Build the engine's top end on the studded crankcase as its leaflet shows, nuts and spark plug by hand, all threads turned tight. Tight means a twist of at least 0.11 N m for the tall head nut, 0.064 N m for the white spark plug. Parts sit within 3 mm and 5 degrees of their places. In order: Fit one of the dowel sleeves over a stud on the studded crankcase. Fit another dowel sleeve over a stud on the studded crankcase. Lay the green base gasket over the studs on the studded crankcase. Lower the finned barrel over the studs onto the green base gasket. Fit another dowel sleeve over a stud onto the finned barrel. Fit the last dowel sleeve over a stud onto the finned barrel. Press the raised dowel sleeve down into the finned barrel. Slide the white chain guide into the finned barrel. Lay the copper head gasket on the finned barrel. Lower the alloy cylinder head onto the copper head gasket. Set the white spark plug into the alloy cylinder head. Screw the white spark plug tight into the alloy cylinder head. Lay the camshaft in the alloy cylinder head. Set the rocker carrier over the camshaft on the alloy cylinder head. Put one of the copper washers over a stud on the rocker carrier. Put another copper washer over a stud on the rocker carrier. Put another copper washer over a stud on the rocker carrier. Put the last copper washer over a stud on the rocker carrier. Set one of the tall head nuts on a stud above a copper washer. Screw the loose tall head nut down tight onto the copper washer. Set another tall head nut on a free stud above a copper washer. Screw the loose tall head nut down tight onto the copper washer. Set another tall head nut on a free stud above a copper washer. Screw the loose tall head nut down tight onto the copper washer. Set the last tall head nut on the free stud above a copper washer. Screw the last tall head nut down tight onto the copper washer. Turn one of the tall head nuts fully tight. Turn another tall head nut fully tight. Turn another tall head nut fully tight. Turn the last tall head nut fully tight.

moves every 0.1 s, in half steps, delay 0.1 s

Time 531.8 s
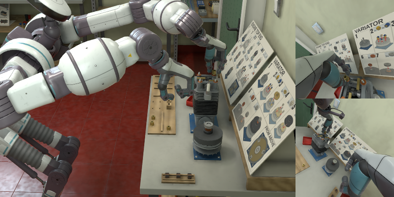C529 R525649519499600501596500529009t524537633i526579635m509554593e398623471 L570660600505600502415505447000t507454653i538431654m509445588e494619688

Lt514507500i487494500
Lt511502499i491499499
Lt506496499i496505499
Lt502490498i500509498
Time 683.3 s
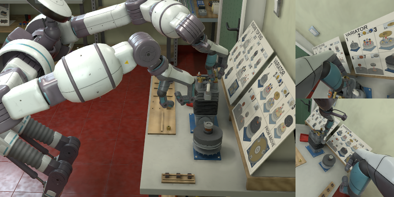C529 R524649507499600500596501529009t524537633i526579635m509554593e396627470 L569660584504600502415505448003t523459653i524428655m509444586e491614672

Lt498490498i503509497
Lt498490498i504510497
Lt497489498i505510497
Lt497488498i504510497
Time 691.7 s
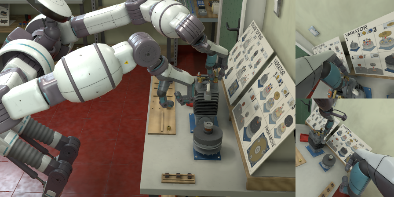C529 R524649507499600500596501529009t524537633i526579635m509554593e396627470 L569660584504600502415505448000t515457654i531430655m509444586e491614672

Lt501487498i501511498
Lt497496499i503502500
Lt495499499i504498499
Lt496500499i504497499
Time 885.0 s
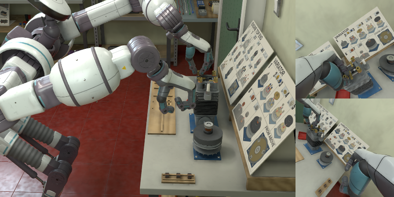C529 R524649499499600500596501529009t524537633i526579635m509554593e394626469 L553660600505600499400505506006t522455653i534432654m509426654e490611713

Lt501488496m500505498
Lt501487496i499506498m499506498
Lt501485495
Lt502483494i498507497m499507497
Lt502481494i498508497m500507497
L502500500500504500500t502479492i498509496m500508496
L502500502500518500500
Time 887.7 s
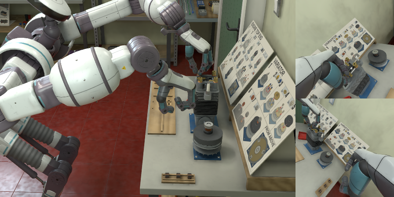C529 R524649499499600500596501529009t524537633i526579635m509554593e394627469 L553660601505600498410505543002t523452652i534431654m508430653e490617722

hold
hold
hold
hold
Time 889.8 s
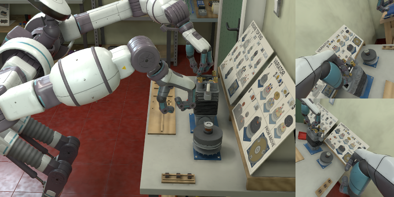C529 R524649499499600500596501529009t524537633i526579635m509554593e393626469 L553660601504600497421505561002t523452652i534430654m508430653e490622726

Lt496486495i497510496
Lt499495499i499503499m500501500
Lt500501500i500499500m501500500
Lm500499500
Lt499501500
Li500500499m500498500
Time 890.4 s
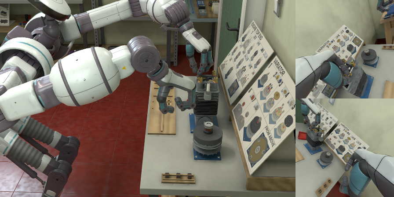C529 R524649499499600500596501529009t524537633i526579635m509554593e394626469 L553660601504600497421505562005t524454653i535428655m508430653e490622726

Lt499503500i500498500m500496500
Lt499504499i500496500m501494500
L500500498m501494500
Lm500496500
hold
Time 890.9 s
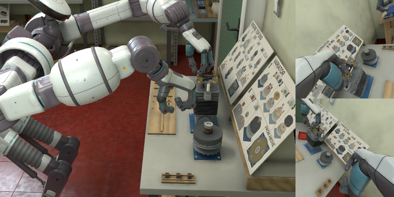C529 R524649499499600500596501529009t524537633i526579635m509554593e394626469 L553660601504600497422505562013t523458652i535424655m509424653e490622726

Lt500501501i499499500m500501501
Lt499502501
Lt499502501
Lm500500501
L500498500
L502480498500498500500
L505464495500492500500
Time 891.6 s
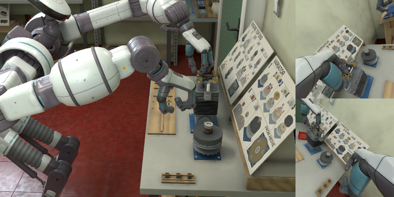C529 R524649499499600500596501529009t524537633i526579635m509554593e394626469 L553660601504600497422505562017t522460653i534423655m509423655e490622726

L506470491500482500500t500501500e498472480
L510488488500470500500e500472471
L513498485500464500500e501472465
L513500483500464500500e502472459
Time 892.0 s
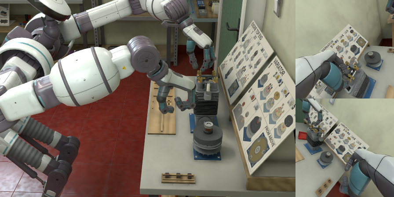C529 R524649499499600500596501529009t524537633i526579635m509554593e394627469 L555655599504600498414505551018t522461653i534423655m509423655e490618722

L513502483500466500500
L513498483500464498500
L513500485502464498500
L513500483502464498500
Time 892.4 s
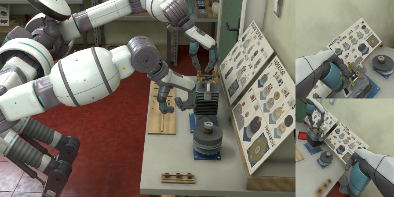C529 R524649499499600500596501529009t524537633i526579635m509554593e394627469 L558655596504600498404504526018t522461653i534423655m509423655e490613713

L515498483500464500500e501480445
L513500483500466500500e499478445
L513500483502466498500
L513500483502464498500
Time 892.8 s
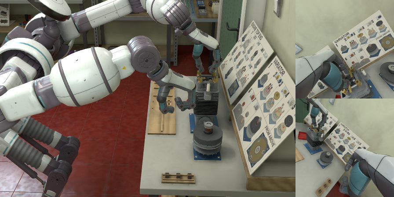C529 R524649499499600500596501529009t524537633i526579635m509554593e394627469 L561655592504600499400504497018t522461653i534423655m509423655e491608699

L513500483500464500500
L513500483500466500500
L513500483502466500500
L513500483502464498500
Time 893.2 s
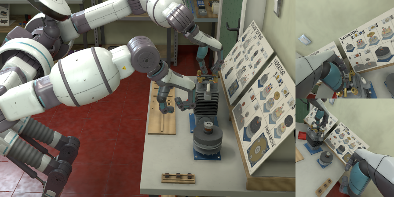C529 R524649499499600500596501529009t524537633i526579635m509554593e394627469 L564655589504600500404504471018t522461653i534423655m509423655e491608686

L513500481502464498500e492496430
L514500481502464500500e489498427
L515500483500466500500e491502426
L513502485500468500500
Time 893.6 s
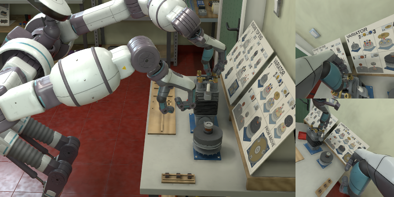C529 R524649499499600500596501529009t524537633i526579635m509554593e394626469 L567655585504600502416504446018t522461653i534423655m509423655e489608671

L506502491502480500500
L501500496
hold
L500498502500500498500
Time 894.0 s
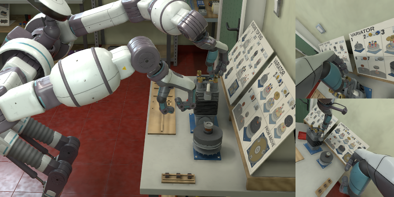C529 R524649498499600500596501529009t524537633i526579635m509554593e394627469 L568655583503600503423504436018t522461653i534423655m509423655e488609665

L500500500
hold
hold
hold
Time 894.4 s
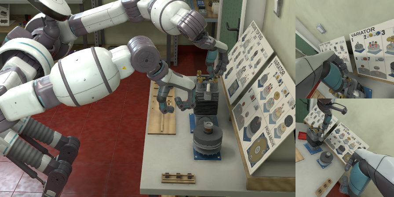C529 R524649499499600500596501529009t524537633i526579635m509554593e394627469 L568655583504600502423505436018t522461653i534423655m509423655e488609665

L500514500
L500526500
L502528502500500502500
L502520502
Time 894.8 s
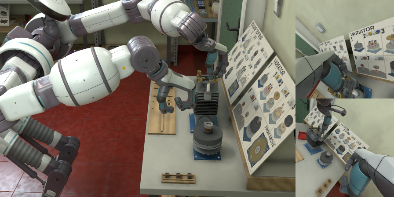C529 R524649499499600500596501529009t524537633i526579635m509554593e394627469 L568658583504600502423505436018t522461653i534423655m509423655e489611665

L500512500
hold
hold
hold
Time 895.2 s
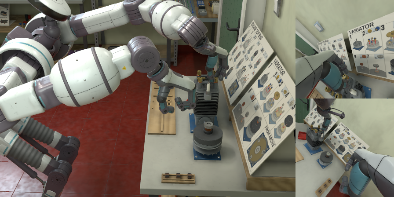C529 R524649499499600500596501529009t524537633i526579635m509554593e394627469 L568661583503600503423504436018t522461653i534423655m509423655e489612666

Lt500499500i500502500m500502500
Lt500496500i500505500m500506500
Li500506500
Lt500496500i500506500m500506500
Lt499496500i500506500m500500499
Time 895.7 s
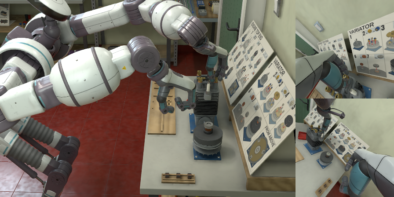C529 R524649499499600500596501529009t524537633i526579635m509554593e394627469 L568661584503600503423504436009t522458653i534429655m509428655e489612666

Lt499496500i500501499
Lt500498499i499503499m500504498
Lt501491497i498506498m500509498
Lt502486495i498510497m499511496
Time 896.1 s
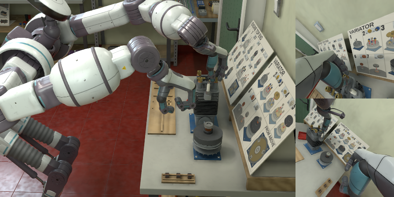C529 R524649499499600500596501529009t524537633i526579635m509554593e394627469 L568661584503600503423504436006t522456653i534430655m509429655e489612666

Lt502483494i498510496m499511495
L500500498t502485495i498508497m499508496
Li498509497
Lt502483494i498510496m500507497
Lt502481493i497511495m500508496
Lt502480492i497512495m500509496
L500500498500504500500t502479492
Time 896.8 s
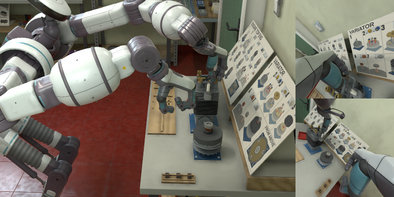C529 R524649499499600500596501529009t524537633i526579635m509554593e394627469 L568661584503600503423504436003t522454652i534431654m509432654e489612666

L500498500500516500500
L500500500500530500500
L500500502500538500500
L500500500500540500500e511510555
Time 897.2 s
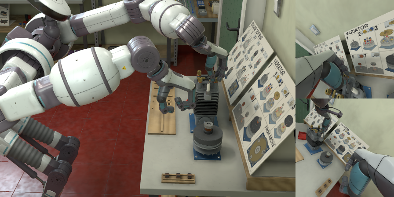C529 R524649499499600500596501529009t524537633i526579635m509554593e394627469 L568661584504600503413505451002t524454652i534430655m509433653e491612673

L500500500498540500500
L502500500500496500500t498480492i497514494m499507497e499498494
hold
Li497514495m500503499
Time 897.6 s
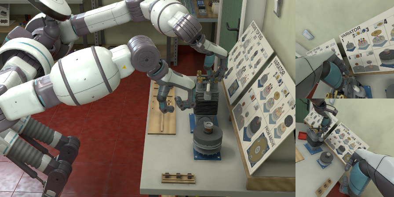C529 R524648499499600500596501529009t524537633i526579635m509554593e394627469 L568661584504600502410505457001t524454652i535430655m508435653e492613677

L500500500
hold
L502502500500502500500
L502502500500510500500
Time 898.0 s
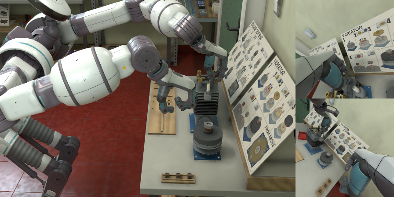C529 R524649499499600500596501529009t524537633i526579635m509554593e394627469 L568661584504600503410505457001t524454652i535431655m508435653e491612675

L500500500500520500500
L500500502500518500500
hold
Lt497480493i496515494m500503499
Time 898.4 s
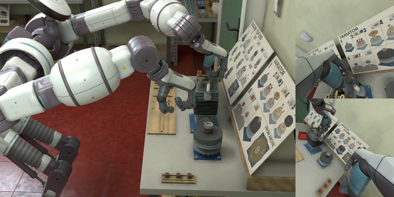C529 R524649499499600500596501529009t524537633i526579635m509554593e394627469 L568661584505600502406505466000t525454652i535430655m508435653e492613679

hold
L502502500500502500500
L502502500500510502500
L502502502500522502500t496480492
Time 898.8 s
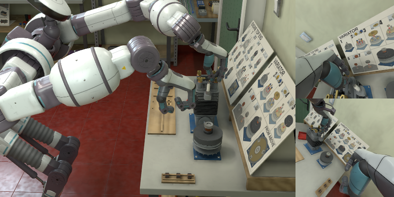C529 R524649499499600500596501529009t524537633i526579635m509554593e394627469 L568661584504600502405505468000t525453653i536430655m508435653e492613680

L502502502500518500500
hold
Lt499480492i496513495m500506496
L502502502500502500500
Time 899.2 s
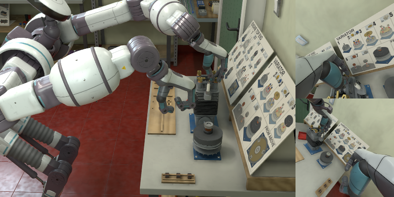C529 R524649498499600500596501529009t524537633i526579635m509554593e394627469 L568661584505600502403505475000t525453652i536431655m508436653e492613683

hold
hold
L502502502500510500500
L502502502500520500500e499496527
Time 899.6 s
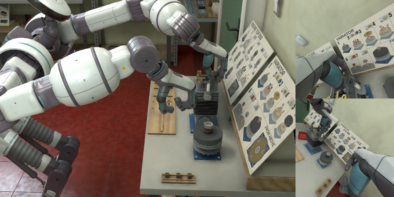C529 R524649498499600500596501529009t524537633i526579635m509554593e394627469 L568661584505600502403505477000t525452652i536431655m508440650e492613683

L503502504500518502500
hold
L505502503498502500500
hold
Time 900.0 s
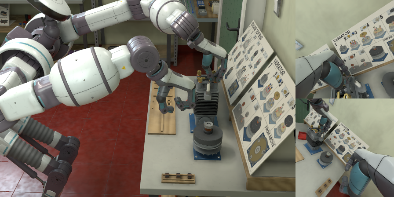C529 R524649498499600500596500529009t524537633i526579635m509554593e394627469 L568661584505600501401505487000t526452652i535432655m508441649e492613686

L502502502500500500500
hold
hold
L502500502
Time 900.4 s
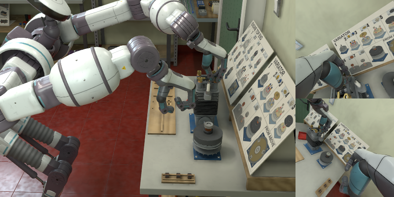C529 R524649499499600500596501529009t524537633i526579635m509554593e394627469 L567661584505600502401505487000t526451652i535432655m508441649e492613686

hold
Lt498485494i497509496m500498501
Lt497496498i498502498m501491503
Lt496507501i499494500m501486504
Lt496510502i500492501m501485505
Lt496511502i500493500m501481506
Lt499506501i498496500m502479507
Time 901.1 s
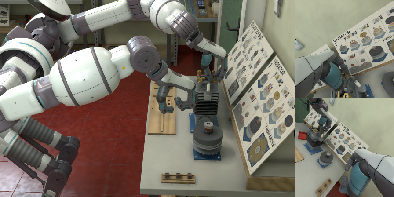C529 R523648499500600500596500529009t524537633i526579635m509554593e394627469 L567660584505600502401505486013t522460653i535423655m508432651e492613687

Lt500501500i498498499m502482505
Li499500500m500497501
Li500501500m499505499
hold
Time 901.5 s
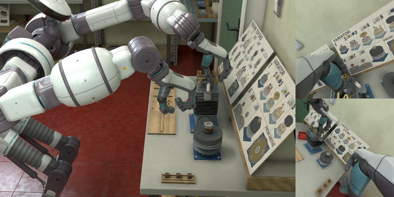C529 R524649498499600500596501529009t524537633i526579635m509554593e394627469 L568661584505600502401505487022t522461653i534422655m509417656e493613686

Li500501500m500504499
hold
Lt500501500
L500490500t500503500i500497500m500497500
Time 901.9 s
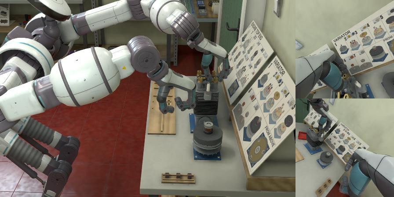C529 R524649499499600500596501529009t524537633i526579635m509554593e394627469 L568661584505600501401505487019t522461653i534423655m509422654e492613687

L502470502
L497458513500502500500
L488460529500504500500
L476466552498506502500e491478565
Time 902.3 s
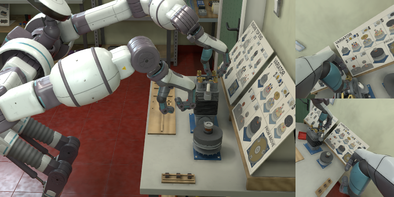C529 R524649498499600500596501529009t524537633i526579635m509554593e394627469 L567655586505600502401505488024t522464653i534420655m509419655e492611687

L464468573498510502500e488480592
L457472588498514502500e486488611
L452480595499516504500e481494618
L450488598501516506500e476498615
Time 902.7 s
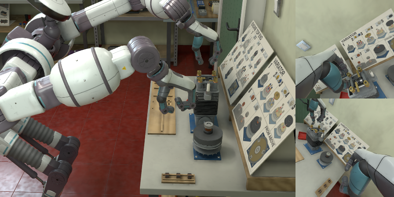C529 R524649499499600500596500529009t524537633i526579635m509554593e394627469 L559648602505600500400505496025t522464653i534420655m509419655e490607705

L450490598501514504500e472508616
L452490597499514504500e468510613
L450492598499516506500e463514610
L451494600501516506500e458514604
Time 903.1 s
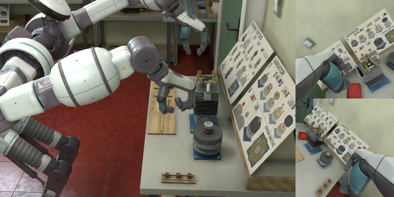C529 R524649498499600500596500529009t524537633i526579635m509554593e394627469 L549646622503600499400503507025t522464653i534420655m509419655e484608731

L451496600501516504500e454520603
L452496595499514504500e450518596
L455498591499512506500e448518588
L462498575501510504500
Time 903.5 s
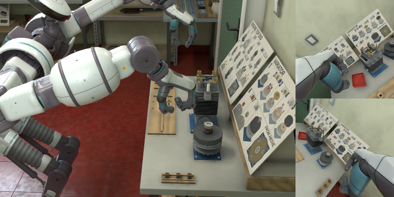C529 R524649499499600500596500529009t524537633i526579635m509554593e394627469 L538645643501600499402501518025t522464653i534420655m509419655e473612753

L471498557501508504500
L482500534
hold
L498502500
